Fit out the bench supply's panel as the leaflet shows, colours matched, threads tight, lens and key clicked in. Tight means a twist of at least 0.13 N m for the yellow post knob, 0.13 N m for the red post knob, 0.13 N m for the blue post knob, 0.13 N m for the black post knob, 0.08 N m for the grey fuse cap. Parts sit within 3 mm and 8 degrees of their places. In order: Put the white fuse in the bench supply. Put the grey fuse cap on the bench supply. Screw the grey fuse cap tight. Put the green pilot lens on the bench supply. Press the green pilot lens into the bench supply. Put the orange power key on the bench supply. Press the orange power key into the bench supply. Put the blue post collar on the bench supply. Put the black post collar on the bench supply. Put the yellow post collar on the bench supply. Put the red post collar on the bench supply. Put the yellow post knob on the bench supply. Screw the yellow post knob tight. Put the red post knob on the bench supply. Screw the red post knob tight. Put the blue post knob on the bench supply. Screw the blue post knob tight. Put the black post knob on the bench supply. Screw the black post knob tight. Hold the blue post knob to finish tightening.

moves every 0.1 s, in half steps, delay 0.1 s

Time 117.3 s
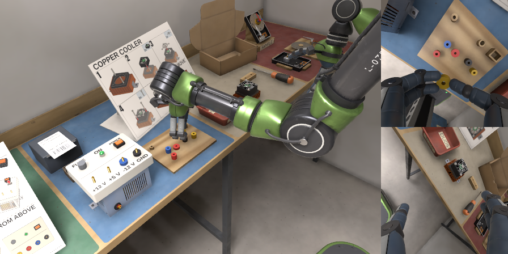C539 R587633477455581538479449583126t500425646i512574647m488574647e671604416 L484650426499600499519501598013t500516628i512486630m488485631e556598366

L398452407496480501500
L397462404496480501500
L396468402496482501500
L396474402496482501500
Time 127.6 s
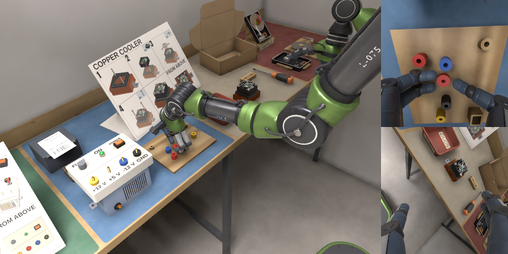C539 R587633477455581538479449583126t500425646i512574647m488574647e671604416 L478673436500600500439500579025t500522629i512479631m488480631e556597371

hold
hold
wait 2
Lt500496501i500505500m500505500
hold
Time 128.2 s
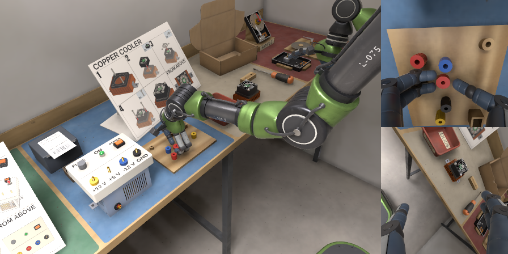C539 R587633477455581538479449583126t500425646i512574647m488574647e671604416 L478674436499600500439500579024t500521629i512480631m488480631e556597371

Lt500495500i500505500m500505500
Lt500495500i500505500m500505500
Lt500495500i500505500m500505500
Lt500501500i500502500m500501500
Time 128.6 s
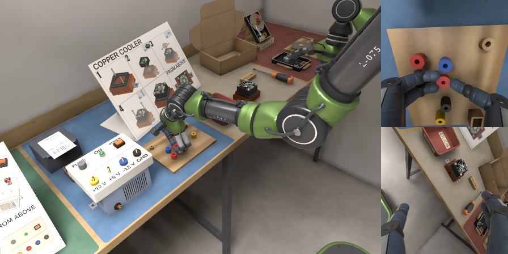C539 R587633477455581538479449583126t500425646i512574647m488574647e671604416 L478674436499600500439500579015t500517629i512485631m488485631e556597371

Lt500498499i500501499m500502499
Lt500496497i500502498m500503497
Lt500495497i500503498m500504497
Lt500495497
L502494499t500495498m500504498
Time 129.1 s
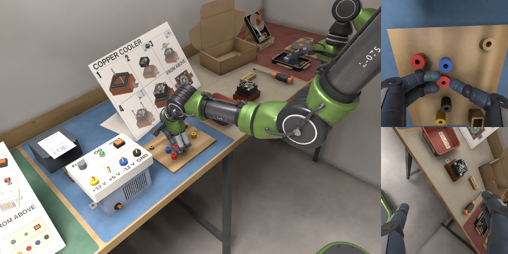C539 R587633477455581538479449583126t500425646i512574647m488574647e671604416 L478674436500600500439500579014t500516629i512486630m488485631e556597371

L502484499
L502468499
L501448497
L497426493499500498500
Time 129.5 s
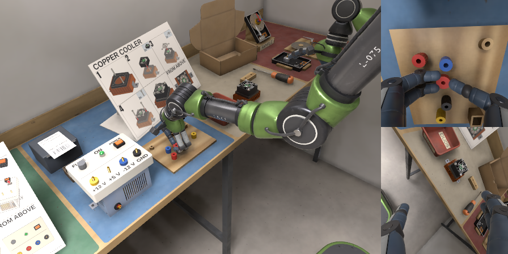C539 R587633477455581538479449583126t500425646i512574647m488574647e671604416 L478672436500600500439500579013t500515628i512485631m488485631e556597371

L489406483
L474394467497500497500
L459390447
L442398426497500497500
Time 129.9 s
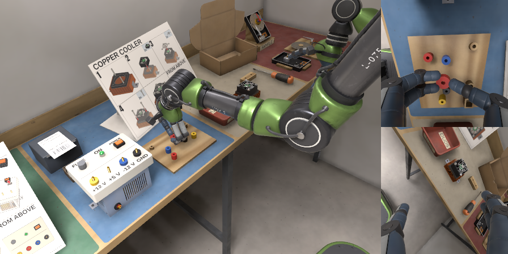C539 R587633477455581538479449583126t500425646i512574647m488574647e671604416 L477660434500600499439501579013t500515628i512485631m488485631e557598369

L429412408
L420428397497500497500
L415444390497500497500
L411458387
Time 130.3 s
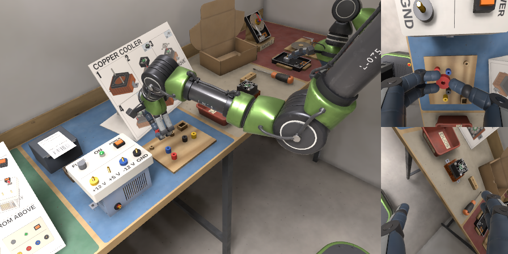C539 R587633477455581538479449583126t500425646i512574647m488574647e671604416 L465644420502600498439503579013t500515628i512485631m488485631e550596366

L410468383497500497500
L411476385t500497500i500504498m500505498
L415482390495500498500
L424488401
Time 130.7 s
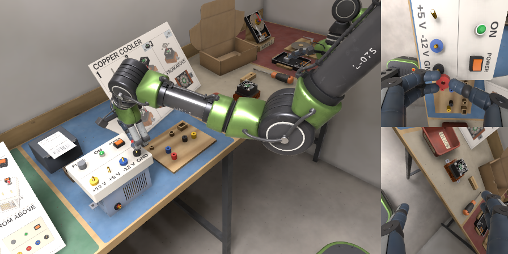C539 R587633477455581538479449583126t500425646i512574647m488574647e671604416 L450639402503600497439505579013t500516629i512486631m488485631e540592363

L436490416
L450494436497500499500
L466496453497500499500
L480498471
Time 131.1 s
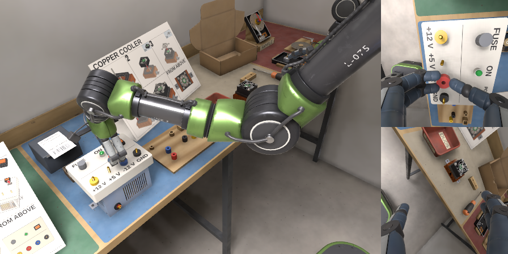C539 R587633476455581538479449583126t500425646i512574647m488574647e671604416 L441639390504600495439507579014t500516630i512486631m488485631e533589360

hold
L500500494
hold
hold
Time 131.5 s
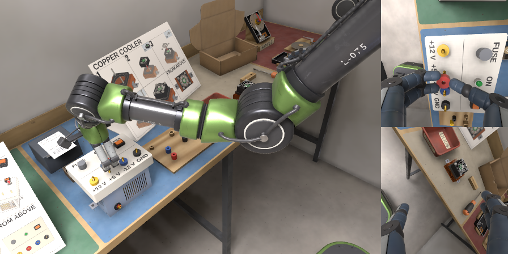C539 R587633476455581538479449583126t500425646i512574647m488574647e671604416 L438639386505600494439508579014t500516630i512486631m488485631e531587359

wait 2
L504500499503500503500
L506502498508500503500
L506506498
L506508498
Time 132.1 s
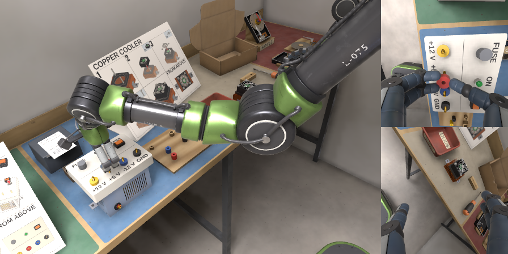C539 R587633476455581538479449583126t500425646i512574647m488574647e671604416 L438639386504600496439505579014t500516630i512486631m488485631e531588359

L504510499
L502508499t500496498
L502508499
L503506501
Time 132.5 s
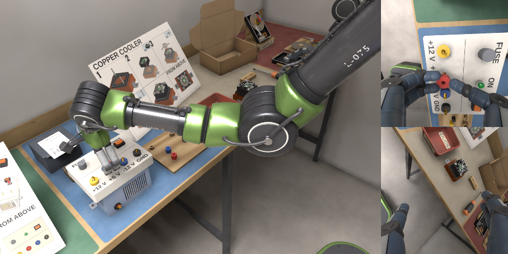C539 R587633476455581538479449583126t500425646i512574647m488574647e671604416 L438641386504600497439504579013t500516629i512486631m488485631e532588358

L504508500
L504510500
L504512499
L502512499
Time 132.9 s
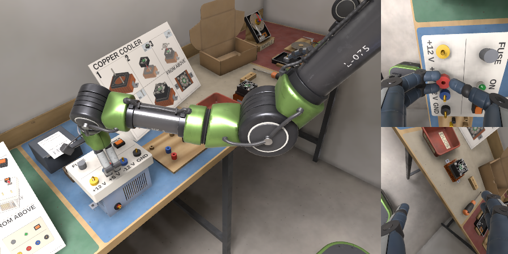C539 R587633476455581538479449583126t500425646i512574647m488574647e671604416 L438643386504600497439504579013t500516629i512486631m488485631e532588358

L502512499
L502512499
L504512499
L504512499
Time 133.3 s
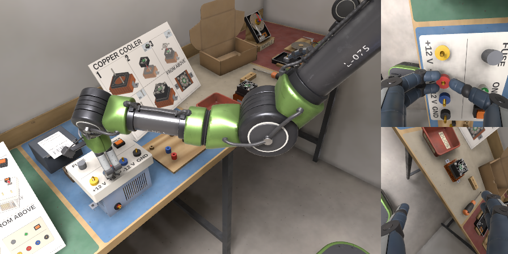C539 R587633476455581538479449583126t500425646i512574647m488574647e671604416 L438645386504600497439504579013t500516629i512486631m488485631e532588358

hold
hold
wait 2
Lt500498499i500502499m500502499
Lt500501500i500501500m500501500
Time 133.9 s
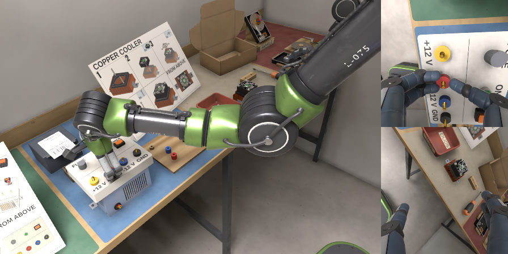C539 R587633476455581538479449583126t500425646i512574647m488574647e671604416 L438646386504600497439504579013t500516629i512486631m488485631e532588358

Lt500502500i500498500m500498500
Lt500503500i500497500m500497500
Lt500504500i500495500m500495500
Lt500504500i500495500m500495500
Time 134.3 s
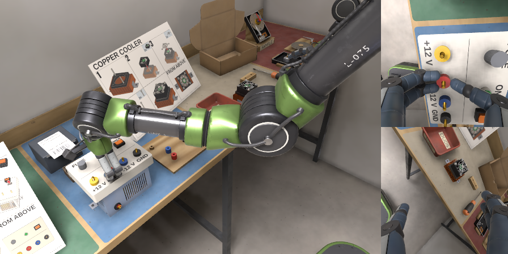C539 R587633476455581538479449583126t500425646i512574647m488574647e671604416 L438647386504600497439504579018t500518629i512484631m488483631e532588358

hold
L503496501
hold
hold
L502494499
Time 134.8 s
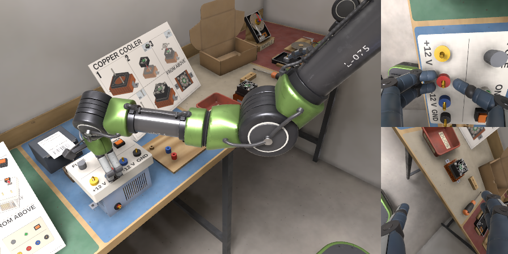C539 R587633476455581538479449583126t500425646i512574647m488574647e671604416 L438646386504600497439504579026t500522630i512479631m488479631e532588359

L504490499m500500499
L504478499
L504462499
L504444499
L504430499
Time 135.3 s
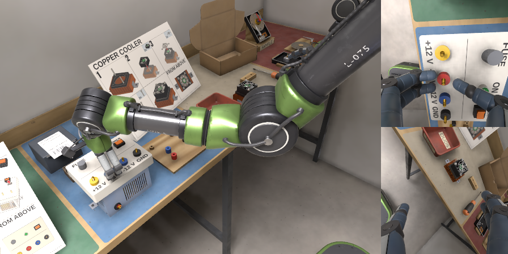C539 R587633476455581538479449583126t500425646i512574647m488574647e671604416 L438643386504600497439504579026t500522630i512479631m488479630e532588358

L502434499
hold
L503476501
hold
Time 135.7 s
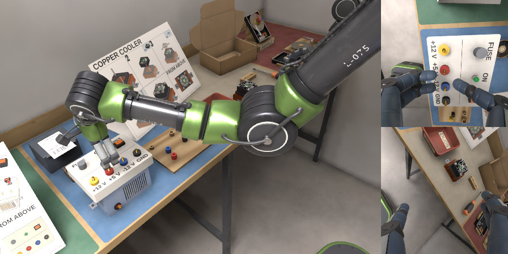C539 R587633476455581538479449583126t500425646i512574647m488574647e671604416 L438635386503600497439504579026t500522630i512479631m488479630e532588359

hold
hold
L504498499
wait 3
L504498500
hold
hold
L504498499
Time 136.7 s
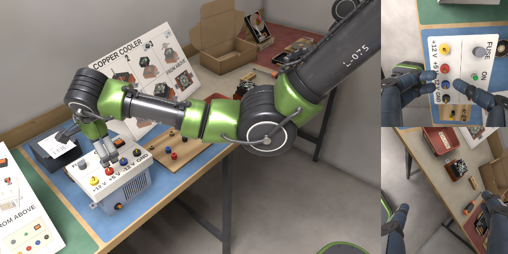C539 R587633476455581538479449583126t500425646i512574647m488574647e671604416 L438634386504600497439504579026t500522630i512479631m488479630e532588359

L504498499
hold
Li500499500
Lt500507506i500494505m500494506
Lt500523515i500478514m500478515
Lt500541517i500459517m500459517
Lt500542510i500454510m500454510
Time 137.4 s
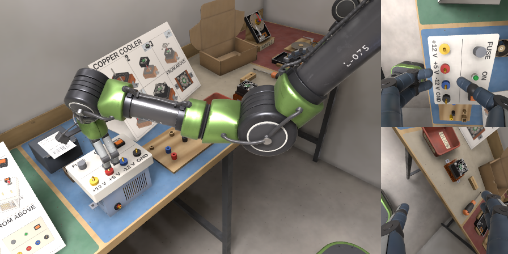C539 R587633476455581538479449583126t500425646i512574647m488574647e671604416 L438634386504600497439504579067t500543644i512459645m488459645e532588359

Lm500468502
Lt500515499i500484498m500484498
Lt500508499
Lt500504499
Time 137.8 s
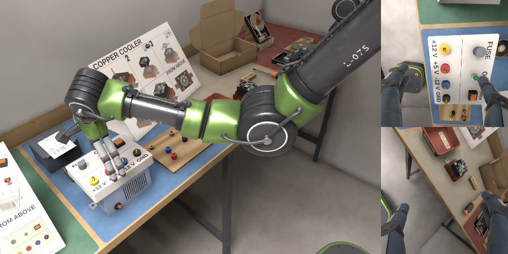C539 R587633476455581538479449583126t500425646i512574647m488574647e671604416 L438634386504600497439504579126t500573646i512427647m488427647e532588359

L504498500t500497500i500504500m500504500
L513498510t500488500i500512500m500512500
L524498523500502500500
L538498541t500490499i500510499m500510499
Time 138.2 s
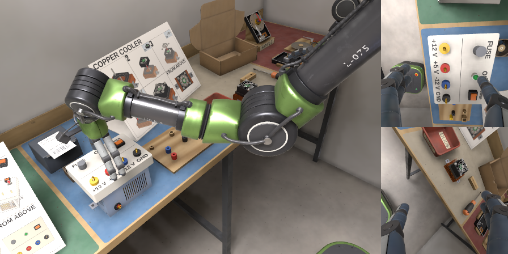C539 R587633476455581538479449583126t500425646i512574647m488574647e671604416 L439634387504600497439504579111t500565646i512436647m488437647e533588359

L554498558500504500500t500490499i500510499m500510499
L570500578t500489500i500511500m500511500
L584502591500504500500t500488500i500512500m500512500
L593504603500504500500t500488500i500512500m500512500
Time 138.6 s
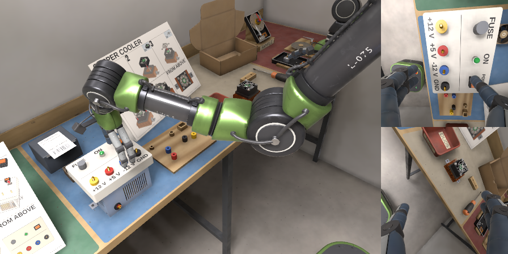C539 R587633476455581538479449583126t500425646i512574647m488574647e671604416 L449634398504600497440504580087t500553646i512448647m488449647e539592362

L600506609498506501500t500489500i500512500m500512500
L603512612t500489500i500512500m500512500
L604516613500504500500t500488500i500512500m500512500
L604520613500504500500t500488500i500512500m500512500
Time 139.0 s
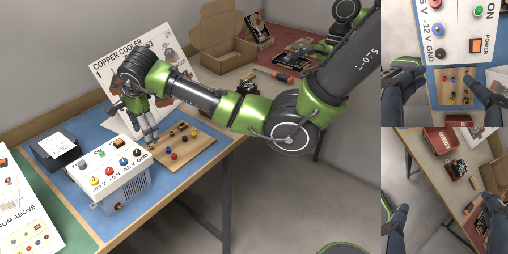C539 R587633477455581538479449583126t500425646i512574647m488574647e671604416 L464636415503600496442505582060t500539646i512462647m488463647e549596366

L602526614t500488500i500512500m500512500
L600534611500504500500t500488500i500512500m500512500
L598544609500504500500t500497500i500501500m500501500
L595558602500504500500t500495498i500504499m500504499
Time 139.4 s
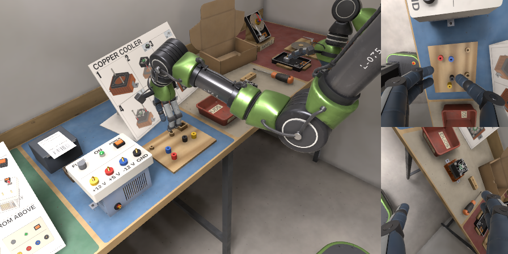C539 R587633477455581538479449583126t500425646i512574647m488574647e671604416 L477640431503600496444505582035t500527646i512474647m488475647e555597369

L587572594500504500500t500496500i500504500m500503500
L571580575500506500500t500495500m500505500
L552584555i500504500m500504500
L533576534t500498500
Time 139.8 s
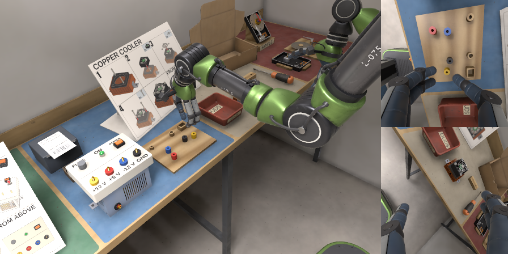C539 R587633477455581538479449583126t500425646i512574647m488574647e671604416 L491653446503600495446506584027t500522645i512478647m488478646e560598373

L517562517503502501500t500494498i500505499m500505499
L509538507t500498500i500501500m500501500
Lt500496499i500503499m500503499
L502506499t500502501i500499501m500499501
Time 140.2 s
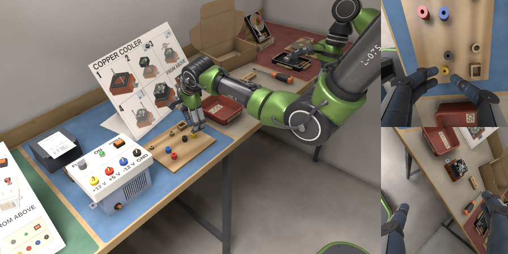C539 R587633477455581538479449583126t500425646i512574647m488574647e671604416 L493661448503600496447505585021t500519645i512481646m488481646e561598374

hold
Lt500503501
L502498499
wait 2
L502506499
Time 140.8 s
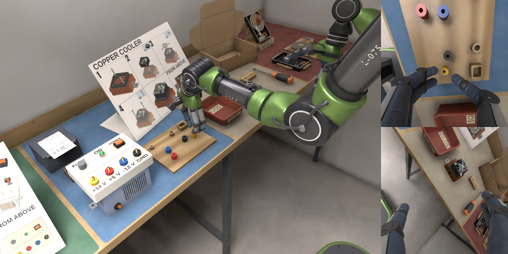C539 R587633477455581538479449583126t500425646i512574647m488574647e671604416 L493661448503600496447505585024t500521646i512480647m488480647e561598373

L502516499
L502526499
L502530499
L500528500
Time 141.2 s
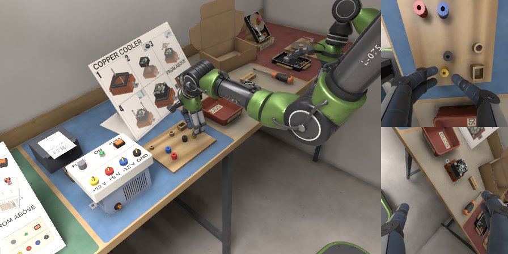C539 R587633477455581538479449583126t500425646i512574647m488574647e671604416 L493664448503600496447505585024t500521646i512480647m488480647e561598374

L502524499
L502518499
L502512499
hold
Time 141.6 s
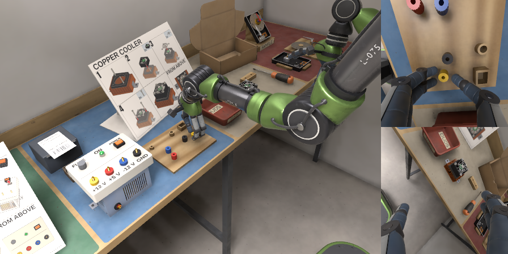C539 R587633477455581538479449583126t500425646i512574647m488574647e671604416 L493668449503600496447505585024t500521646i512480647m488480647e560598374

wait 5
L499500498
hold
hold
hold
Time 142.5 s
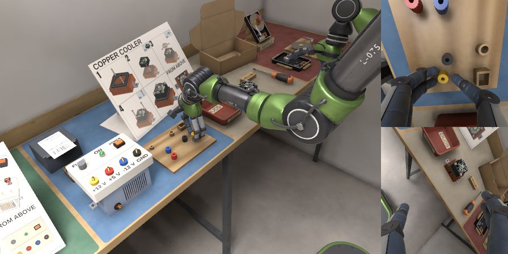C539 R587633477455581538479449583126t500425646i512574647m488574647e671604416 L493669449503600496447505585024t500521646i512480647m488480647e560598374

hold
Lt500495500i500506500m500506500
hold
Lt500495500i500506500m500506500
Lt500495500i500506500m500506500
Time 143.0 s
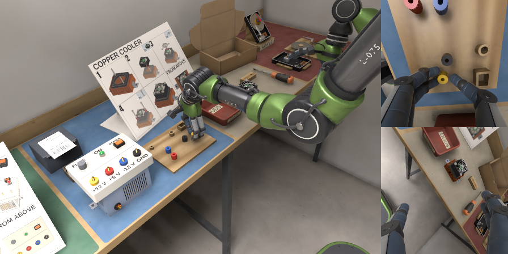C539 R587633477455581538479449583126t500425646i512574647m488574647e671604416 L493669449503600496447505585015t500517646i512485647m488485647e560598374

Lt500495500i500506500m500506500
Lt500495500i500506500m500506500
Lt500499499i500502499m500502499
Lt500494497i500505497m500505497
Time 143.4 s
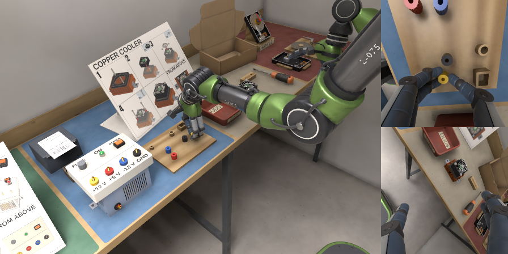C539 R587633477455581538479449583126t500425646i512574647m488574647e671604416 L493669449503600496447505585008t500514646i512489648m488488648e560598374

L502498499t500489495i500508496m500508496
Lt500486494i500510496m500510496
L502492499m500510496
L502484499t500488495
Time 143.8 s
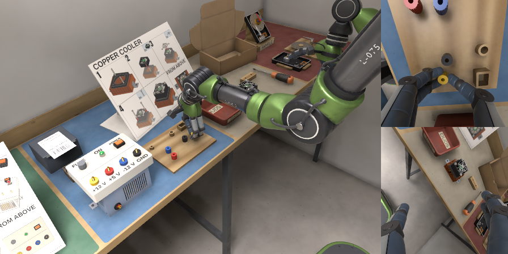C539 R587633477455581538479449583126t500425646i512574647m488574647e671604416 L493669449503600496447505585006t500512645i512489647m488489647e560598374

L501470497i500510496
L501452497
L496432491500498500500
L486414482500496500500
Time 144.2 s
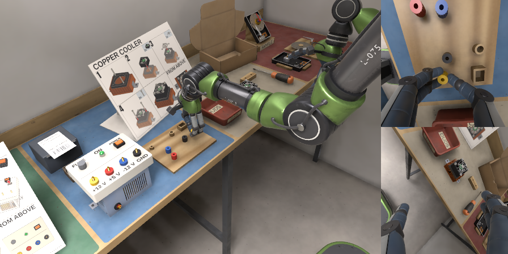C539 R587633477455581538479449583126t500425646i512574647m488574647e671604416 L493663448502600496447505585006t500512645i512489647m488489647e561598374

L471404466499490498500
L454404445497486499500
L438412426497480499500
L426424413498476501500
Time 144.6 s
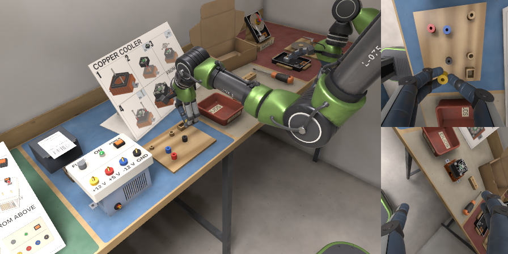C539 R587633477455581538479449583126t500425646i512574647m488574647e671604416 L488650443503600496443505582006t500512645i512489647m488489647e560598372

L418436404500472500500
L413448401500472500500
L411458398500472500500
L409466397498474501500
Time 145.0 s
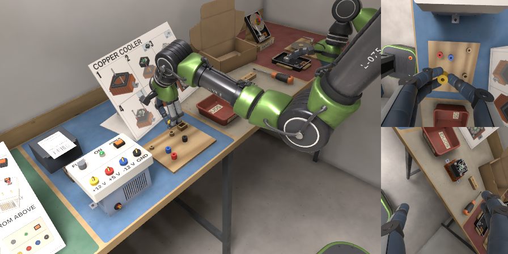C539 R587633477455581538479449583126t500425646i512574647m488574647e671604416 L473640427504600497430505571006t500512645i512489647m488489647e555597369

L410472394498476501500
L408476395498476501500
L409478392500478500500
L409482392500478500500
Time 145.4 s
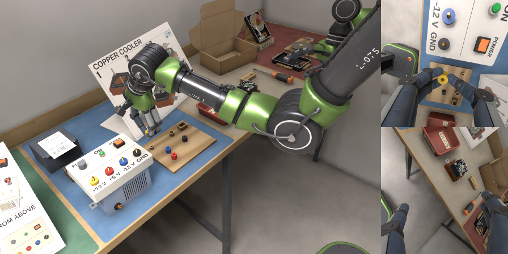C539 R587633477455581538479449583126t500425646i512574647m488574647e671604416 L458636411504600497421505562006t500512645i512489647m488489647e547595366

L409486392500480500500
L407488393498480501500
L411490396498480501500
L415490401499480503500
